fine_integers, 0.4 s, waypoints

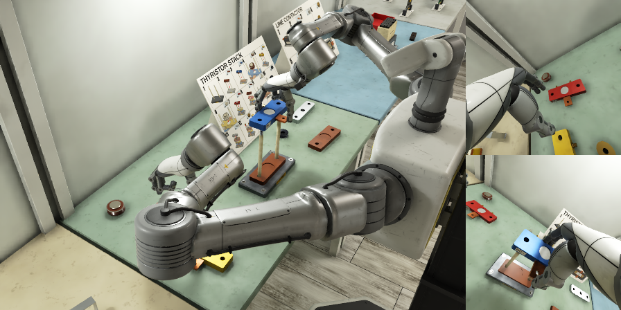R 478 -92 250, 0 0 -100, 100 3 0, 81, tips 11 4 134, 26 102 137, 8 102 135, -11 47 60. L 563 259 154, 0 0 -100, -97 -25 0, 82, tips 11 -2 134, 25 -100 136, 7 -100 136, -11 -44 71. Base. Camera -81 903 987, 46 -64 -62, -81 -58 0
47817,-9224,25017,-21871,-22515,-15,8135,1095,400,13402,2631,10158,13686,754,10151,13519,-1087,4714,6027,56288,25945,15397,24787,-19284,-13,8200,1065,-190,13357,2547,-9990,13587,686,-10030,13562,-1087,-4359,7121,0,0,0

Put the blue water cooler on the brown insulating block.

47427,-9724,10962,-21967,-22414,-11,6690,1593,5286,12500,2447,8076,13782,658,7240,13100,-1086,4720,6029,56259,25936,15407,24784,-19282,-5,8186,1096,-195,13362,2545,-10036,13588,686,-10061,13561,-1085,-4356,7064,-5,2,0
